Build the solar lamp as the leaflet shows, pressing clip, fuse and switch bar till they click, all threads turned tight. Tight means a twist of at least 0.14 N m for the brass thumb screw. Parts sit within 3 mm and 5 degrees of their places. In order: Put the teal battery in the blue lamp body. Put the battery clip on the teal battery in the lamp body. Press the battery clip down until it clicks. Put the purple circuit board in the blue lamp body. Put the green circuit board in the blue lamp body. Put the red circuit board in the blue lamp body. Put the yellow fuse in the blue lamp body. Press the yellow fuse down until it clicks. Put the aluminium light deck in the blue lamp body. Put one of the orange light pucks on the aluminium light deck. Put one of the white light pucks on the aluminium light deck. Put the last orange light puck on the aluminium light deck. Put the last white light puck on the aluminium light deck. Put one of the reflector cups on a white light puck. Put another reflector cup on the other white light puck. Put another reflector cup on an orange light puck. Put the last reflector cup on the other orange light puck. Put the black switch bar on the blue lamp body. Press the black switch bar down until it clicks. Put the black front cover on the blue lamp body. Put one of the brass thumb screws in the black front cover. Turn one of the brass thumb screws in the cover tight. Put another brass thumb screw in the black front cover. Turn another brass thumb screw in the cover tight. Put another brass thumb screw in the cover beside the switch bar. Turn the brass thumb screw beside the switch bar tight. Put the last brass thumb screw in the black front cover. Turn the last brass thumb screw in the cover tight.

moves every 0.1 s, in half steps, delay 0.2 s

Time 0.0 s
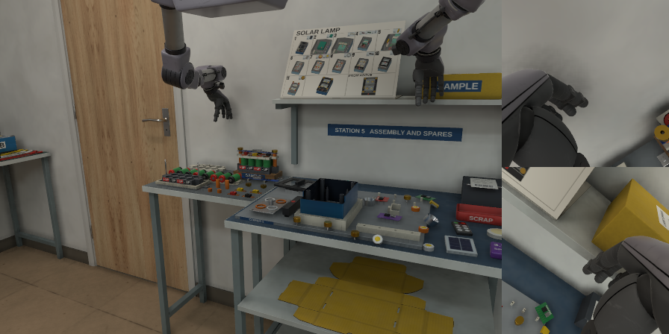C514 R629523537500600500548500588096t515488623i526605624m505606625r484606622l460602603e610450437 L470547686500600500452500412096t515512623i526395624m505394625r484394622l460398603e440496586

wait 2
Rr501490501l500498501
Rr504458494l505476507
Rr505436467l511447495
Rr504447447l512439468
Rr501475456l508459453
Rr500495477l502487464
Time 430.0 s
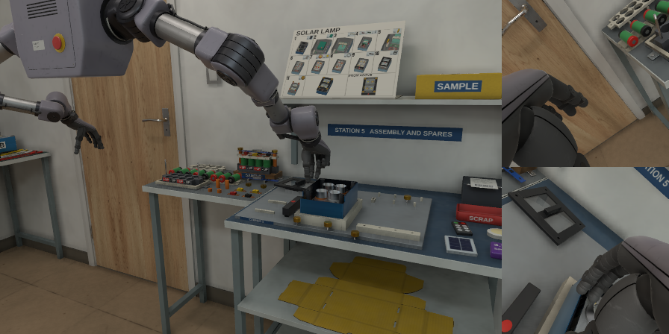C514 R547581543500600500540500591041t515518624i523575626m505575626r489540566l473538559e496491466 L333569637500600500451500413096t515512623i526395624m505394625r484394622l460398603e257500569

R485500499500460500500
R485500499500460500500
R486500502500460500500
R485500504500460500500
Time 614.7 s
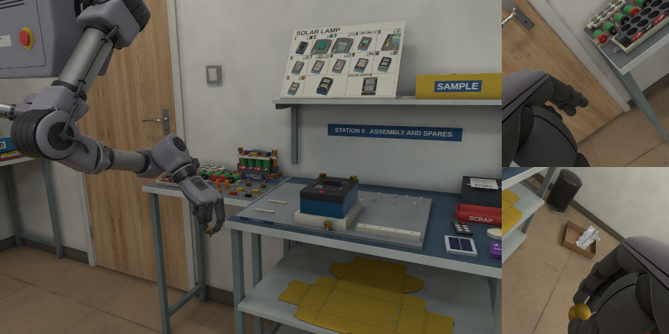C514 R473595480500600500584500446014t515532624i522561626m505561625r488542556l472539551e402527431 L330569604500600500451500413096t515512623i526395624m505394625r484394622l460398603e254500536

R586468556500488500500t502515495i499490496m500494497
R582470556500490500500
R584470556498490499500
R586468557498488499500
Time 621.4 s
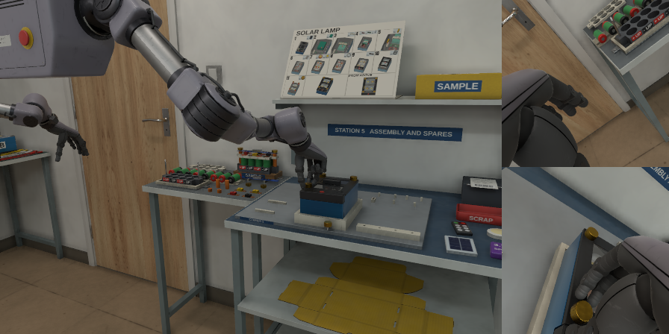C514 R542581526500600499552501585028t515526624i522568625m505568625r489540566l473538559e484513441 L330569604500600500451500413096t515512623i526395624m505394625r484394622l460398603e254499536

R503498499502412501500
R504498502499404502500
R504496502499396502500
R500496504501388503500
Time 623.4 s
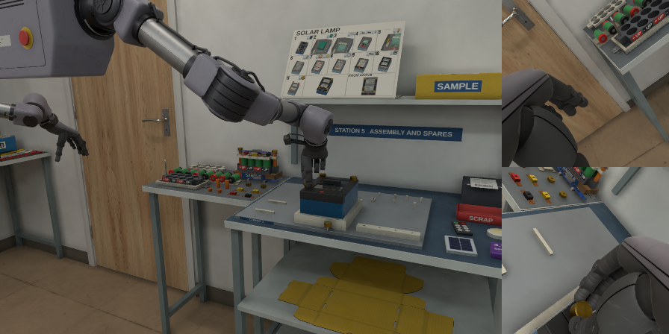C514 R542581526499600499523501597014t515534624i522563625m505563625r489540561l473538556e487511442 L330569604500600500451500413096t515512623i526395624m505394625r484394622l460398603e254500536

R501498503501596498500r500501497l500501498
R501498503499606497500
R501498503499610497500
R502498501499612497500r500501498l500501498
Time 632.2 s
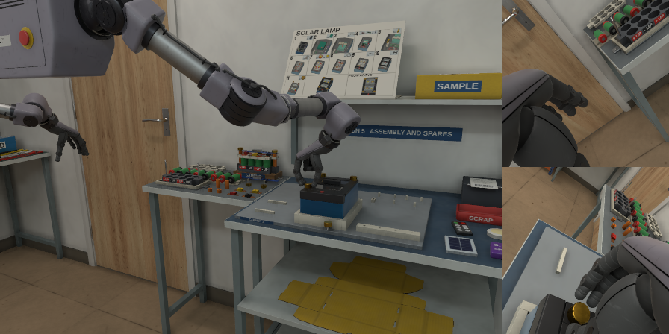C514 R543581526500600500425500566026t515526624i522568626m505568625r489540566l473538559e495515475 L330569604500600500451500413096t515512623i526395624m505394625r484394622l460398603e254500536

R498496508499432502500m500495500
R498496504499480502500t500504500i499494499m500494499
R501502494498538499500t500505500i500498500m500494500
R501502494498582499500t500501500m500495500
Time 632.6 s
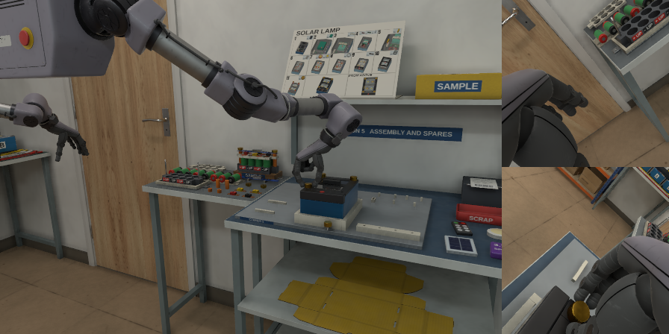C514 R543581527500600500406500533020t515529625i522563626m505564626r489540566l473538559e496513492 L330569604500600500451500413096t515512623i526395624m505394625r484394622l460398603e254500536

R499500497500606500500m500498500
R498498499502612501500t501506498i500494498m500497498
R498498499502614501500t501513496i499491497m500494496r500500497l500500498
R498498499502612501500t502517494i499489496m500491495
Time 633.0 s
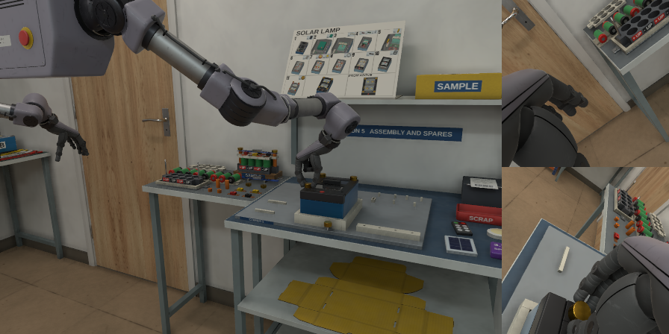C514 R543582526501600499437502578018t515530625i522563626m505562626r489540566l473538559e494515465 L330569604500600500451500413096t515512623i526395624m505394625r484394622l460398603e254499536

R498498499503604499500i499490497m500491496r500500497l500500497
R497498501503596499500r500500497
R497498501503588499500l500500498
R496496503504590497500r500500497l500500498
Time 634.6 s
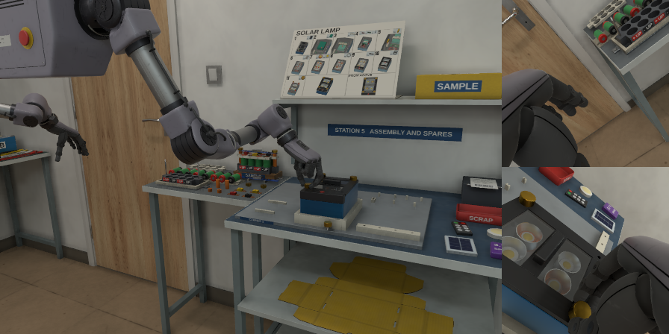C514 R543582526500600501577501436014t515532624i522562626m505561625r488542556l472540551e467538485 L330569604500600500451500413096t515512623i526395624m505394625r484394622l460398603e254500536

R499496502497522501500i500501500m500501500
R497500501500462500500t500499500
R498502499500418500500t500497500i500503500m500502499
R499502497500396500500t500495500i500505499m500505499r500499503l500499502
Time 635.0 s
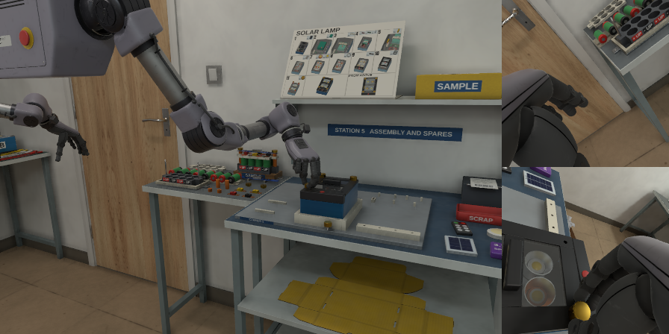C514 R543581527500600500550500414018t515531624i522565626m505564626r488542556l472539552e469537491 L330569604500600500451500413096t515512623i526395624m505394625r484394622l460398603e254500536

R498500499500392500500r500498506l500499504
R498498499500390500500i500502500m500503500r500497507l500498505
R498500499500388500500r500499506l500499505
R501500498503390499500i500499500m500499500r500500504
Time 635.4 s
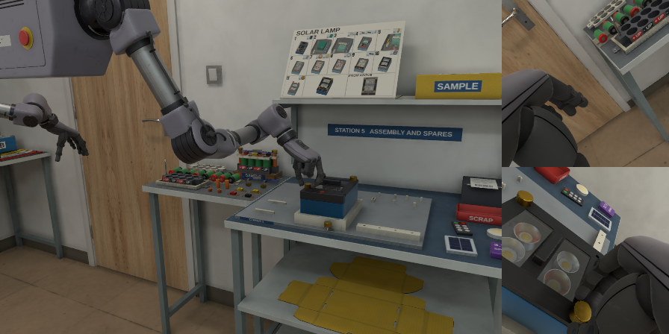C514 R542581527500600500595500468027t514527624i522569625m505569625r488541560l473538555e466538469 L330569604500600500451500413096t515512623i526395624m505394625r484394622l460398603e254499536

R501500498502388501500i500499500r500500503l500500502
R501498498502388501500l500500501
R500498500504390502500r500500501
R501498498504400502500
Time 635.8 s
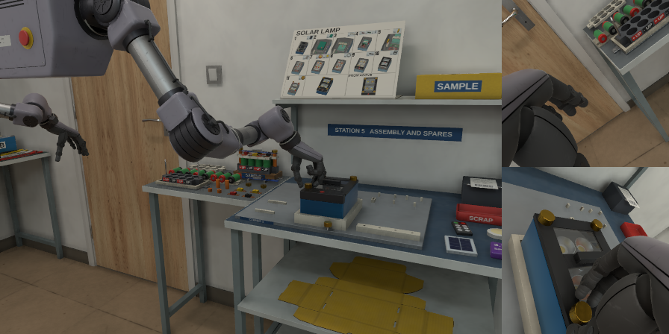C514 R542582526500600498589501545027t514526624i522568625m505568625r489540565l473538559e475525447 L330569604500600500451500413096t515512623i526395624m505394625r484394622l460398603e254499536

R504500497501406503500
R504500497501414503500
R504498500501414503500
R503496499502410501500
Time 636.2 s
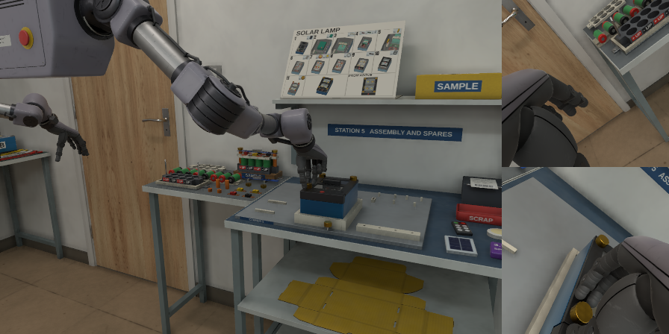C514 R542582526500600499539501592027t514526624i522568626m505568625r489540566l473537559e486512442 L330569604500600500451500413096t515512623i526395624m505394625r484394622l460398603e254500536

R504496502502402501500
R502498501501394503500
R501498503501388503500
R500498504499390502500t501501500i500497500m500498500
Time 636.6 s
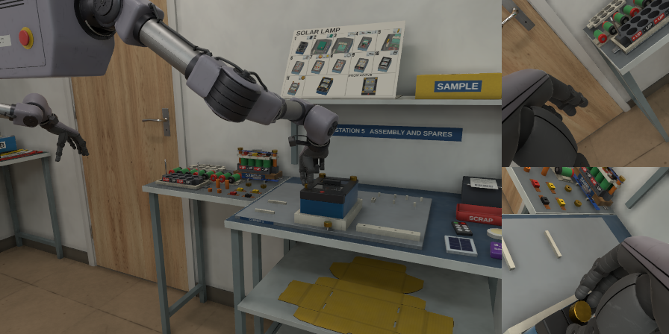C514 R543582525501600499474501597027t514526624i522568626m505568625r489540566l473537559e493513456 L330569604500600500451500413096t515512623i526395624m505394625r484394622l460398603e254500536

R501498503497390501500t501504500i499494500m500495500
R498498504496396503500
R496496505497432505500i500499499m500495500
R495496502496480503500t500503500i500500499m500495500
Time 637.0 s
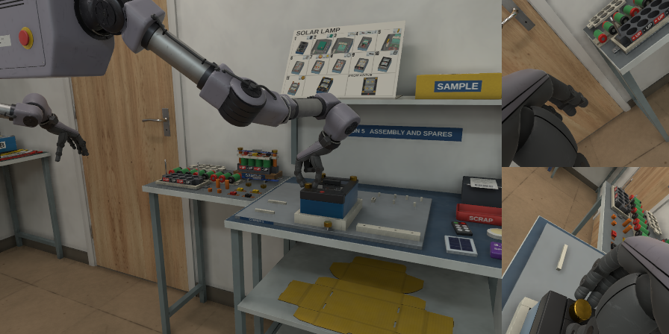C514 R544582526502600501414501551022t515528624i522566626m505565625r489540566l473537559e496515486 L330569604500600500451500413096t515512623i526395624m505394625r484394622l460398603e254500536

R500498496497538501500m500495500
R500500496498584499500t500499500m500495500
R497500496499606502500t500499500m500499500
R495500497501612503500t500506499i500497500m500496498r500500499
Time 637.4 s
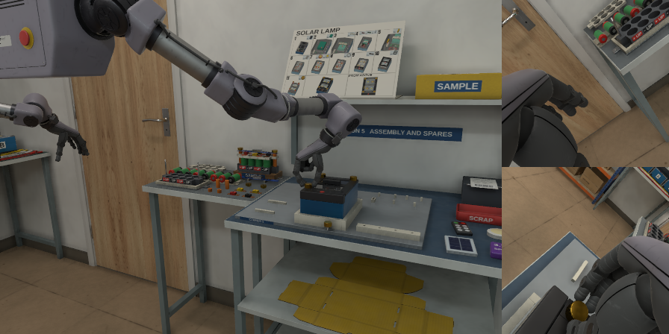C514 R543582526501600500413501550017t515531624i522565625m505560626r489540566l473537559e495515480 L330569604500600500451500413096t515512623i526395624m505394625r484394622l460398603e254500536

R496498498502610501500t501513496i500494498m500493496r500500497l500500498
R496500498502612501500t501517495i499492498m500491496
R497500501504606502500t502515495m500490495r500500497l500500497
R497498501504596500500m500489495r500500497
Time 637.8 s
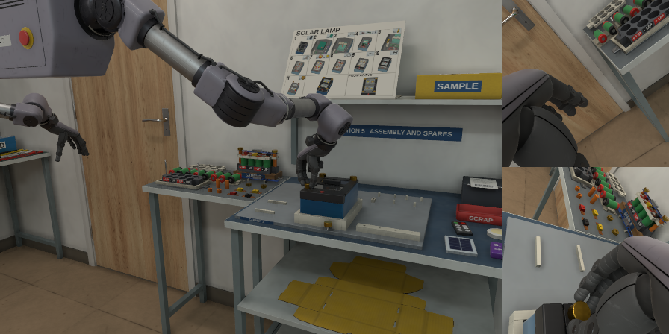C514 R543582526501600498472502596015t515532624i522563625m505561626r489540564l473538558e492512452 L330569604500600500451500413096t515512623i526395624m505394625r484394622l460398603e254499536

R496498503503592499500l500500498
R496498503503590499500r500500497l500500498
R496498503503590499500r500501497l500500498
R496498503503598499500
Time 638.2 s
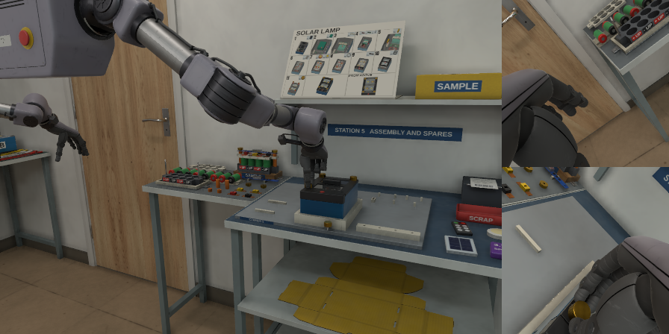C514 R543582526500600499538501593014t514533624i522563625m505561626r489540561l473538556e485513442 L330569604500600500451500413096t515512623i526395624m505394625r484394622l460398603e254500536

R498498504501598498500r500501497l500501498
R498498504501570498500
R498496504501530498500
Rt503514496i499493498r500501499l500501498
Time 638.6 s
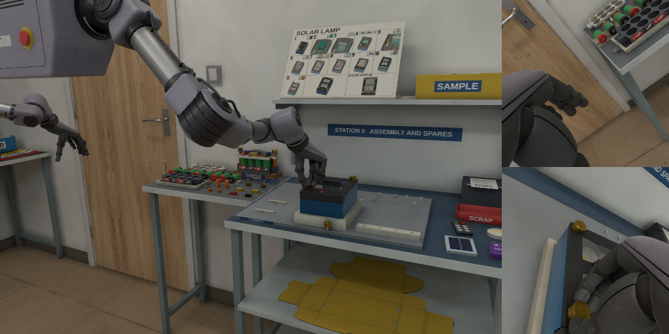C514 R542582526500600500586500551014t514533624i522563625m505561626r488541557l473538553e474526447 L330569604500600500451500413096t515512623i526395624m505394625r484394622l460398603e254500536

R501498503500502500500
hold
hold
hold
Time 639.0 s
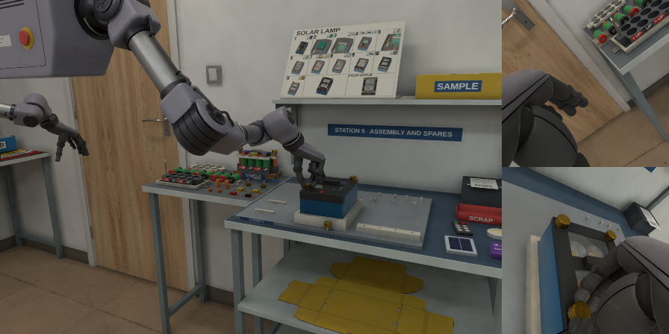C514 R542582526500600500589500545014t515533624i522563625m505561626r488542556l472539551e473527448 L330569604500600500451500413096t515512623i526395624m505394625r484394622l460398603e254500536

hold
R501498503500544500500
R501498503500588500500
R499498506500610500500
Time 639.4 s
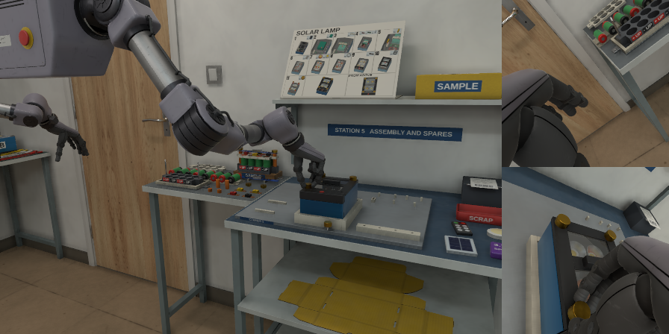C514 R542582526500600500590500544014t515533624i522563625m505560626r488542556l472539551e472529450 L330569604500600500451500413096t515512623i526395624m505394625r484394622l460398603e254500536

R500498504500612500500
R502498505500612500500
R502498505500612500500t502512497i500495499m500494498r500501500l500501500
R502498505500612500500t501504499i500499499m500498499r500501500
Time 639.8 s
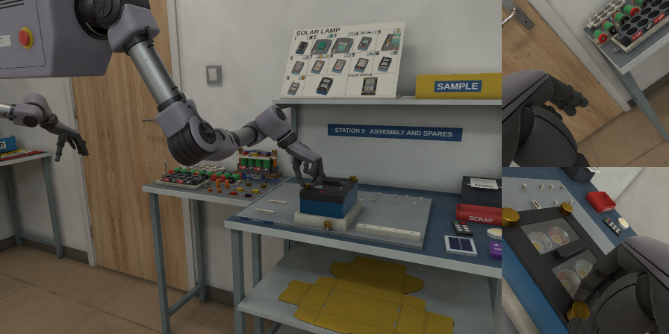C514 R542582526500600500595500470014t515532624i522563625m505559625r488542556l472539551e465539473 L330569604500600500451500413096t515512623i526395624m505394625r484394622l460398603e254500536

R502498505498604499500t501500500i500501500m500501500r500499500l500499500
R501498503498568499500t500499500r500499500l500499500
R501498503500522500500i500501500
R500500500499462502500t500499500i500501500m500500499
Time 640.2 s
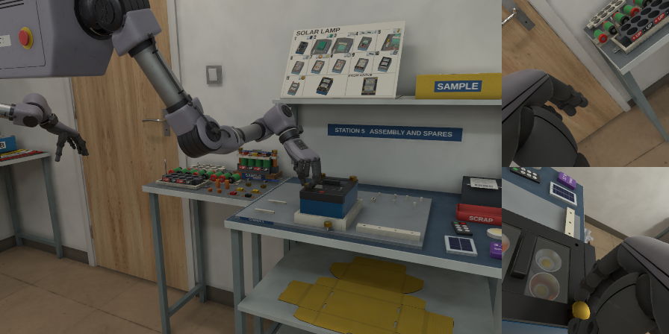C514 R542582527500600500551500414017t515531624i522564625m505562626r488542556l472539551e469536493 L330569604500600500451500413096t515512623i526395624m505394625r484394622l460398603e254500536

R500500500499418502500t500497500i500503500m500502499
R500500500500394500500t500496500i500504500m500503499
R500500500501390498500i500503500
R498500499501388498500i500501500
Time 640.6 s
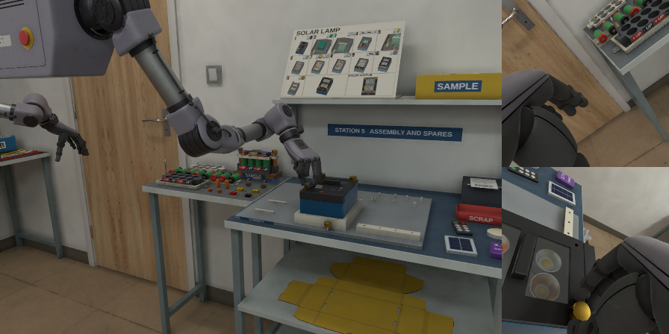C514 R542581527499600500575500434021t515529624i522566625m505564625r488542556l473539551e466539481 L330569604500600500451500413096t515512623i526395624m505394625r484394622l460398603e254500536

R499500497500390500500i500499500m500502500r500499503l500500502
R499500497502390501500t500499500m500502500r500499505l500499505
R501500498502392501500r500498506l500499506
R501500498502388501500i500501500r500499506
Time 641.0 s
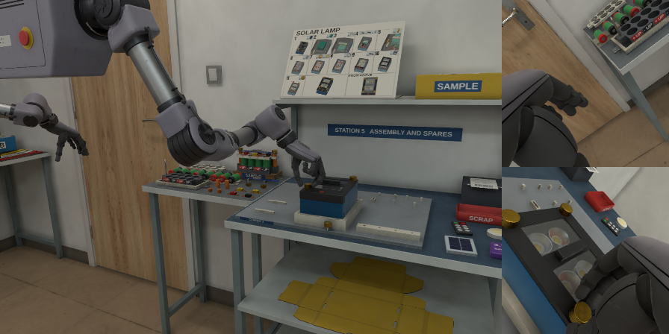C514 R542581526500600499600500508025t515527624i522568625m505566625r488541557l473539552e469533456 L330569604500600500451500413096t515512623i526395624m505394625r484394622l460398603e254499536

R501500498502392501500r500499505l500500504
R501498498504402502500
R503500499501406503500r500500502
R504500497501412503500
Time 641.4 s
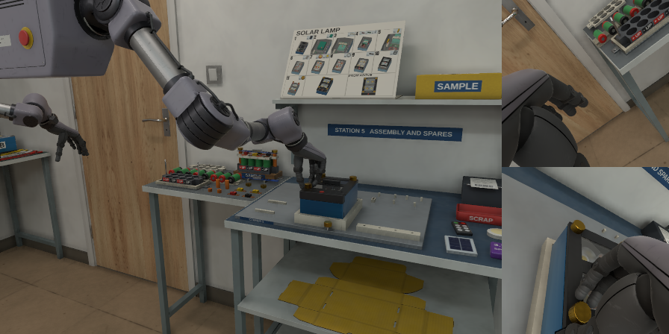C514 R542582526501600499566500575027t515526624i522568625m505567625r489540565l473538558e481517442 L330569604500600500451500413096t515512623i526395624m505394625r484394622l460398603e254499536

R505498498501412503500
R504498497501410503500
R504498500501404503500
R502498501501396503500
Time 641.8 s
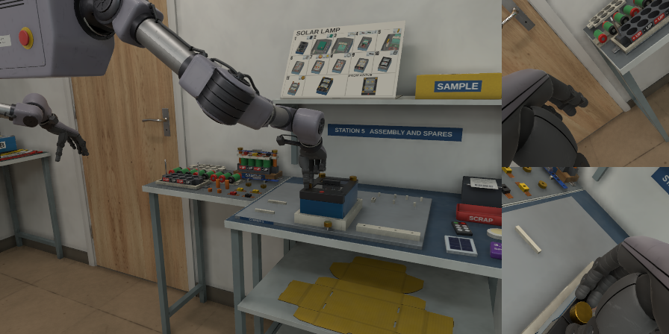C514 R543582526501600499508501600027t515526624i522568625m505567625r489540566l473538559e490510446 L330569604500600500451500413096t515512623i526395624m505394625r484394622l460398603e254500536

R501496503501390503500
R501498503499390502500t500501500m500499500
R499500502497390501500t500505500i500496500m500496500
R496498505496394503500
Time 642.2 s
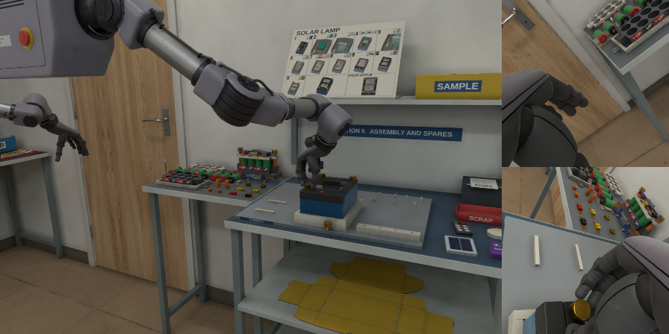C514 R543582526501600501440500580027t515526624i522568625m505567625r489540566l473538559e495515470 L330569604500600500451500413096t515512623i526395624m505394625r484394622l460398603e254500536

R496496505496432505500m500496500
R496496503496480503500t500504500i500501500m500495500
R500500496497538501500
R498500495497584501500t500499500m500495500
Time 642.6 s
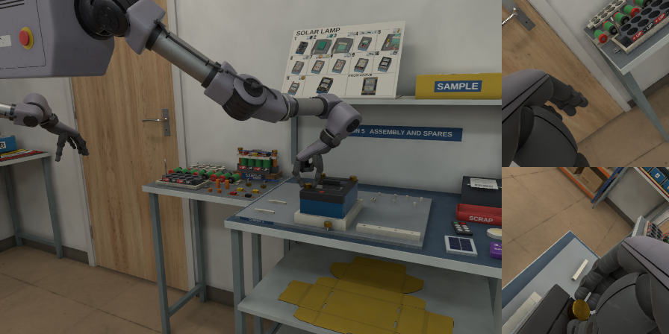C514 R543582527500600501406500533019t515531624i522565625m505563625r489540566l473538559e496513492 L330569604500600500451500413096t515512623i526395624m505394625r484394622l460398603e254500536

R497500496499606502500t500500499m500499500
R495500497502610501500t501506498i500496499m500496498r500500499
R496498498502610501500t501514496i499493498m500494496r500500497l500500497
R496498498504612502500t502517495i499492498m500492496
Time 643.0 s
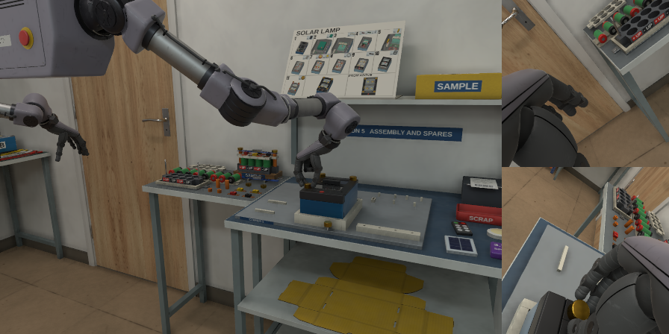C514 R543582526501600499438502578018t515531624i522567625m505562626r489540566l473538559e494515465 L330569604500600500451500413096t515512623i526395624m505394625r484394622l460398603e254499536

R496500500504604502500m500491496r500500497
R495500502504596500500r500500497l500500498
R496498505503590499500i499493498l500500498
R496498505503590499500r500500497l500500498
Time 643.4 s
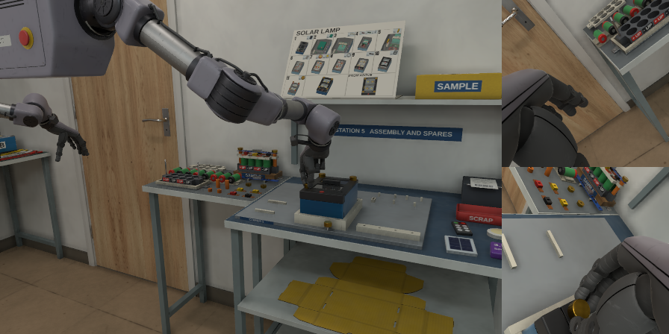C514 R543582525500600498507502600014t514534624i522565625m505561625r489540563l473538556e489510444 L330569604500600500451500413096t515512623i526395624m505394625r484394622l460398603e254499536

R497498505503592499500r500501497l500501498
R497498505503598499500
R499498506503608499500r500501498l500501498
R499498506503612499500
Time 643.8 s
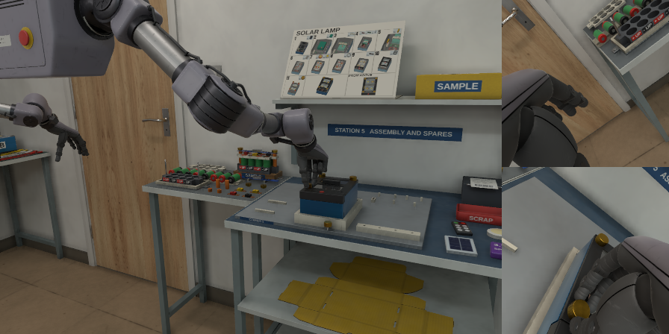C514 R543582526500600499565501576014t514534624i522565625m505561625r489540559l473539554e479520443 L330569604500600500451500413096t515512623i526395624m505394625r484394622l460398603e254500536

R501498507501614498500r500501498l500501498
R502498505500614500500
R502498505500614500500
R504498506498612499500
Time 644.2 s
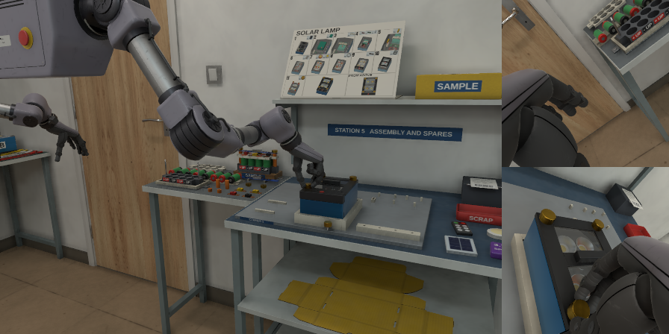C514 R542582526499600500600501510014t514534624i522564625m505561625r488542557l472540552e467535460 L330569604500600500451500413096t515512623i526395624m505394625r484394622l460398603e254500536

R504498506498612499500t503512497i500495499m500494498r500501500
R505498504498612499500t501504499i500499500m500498499
R505496504498606499500t501500500i500501500m500501500r500499500
R503498504498570499500t500500499r500499500
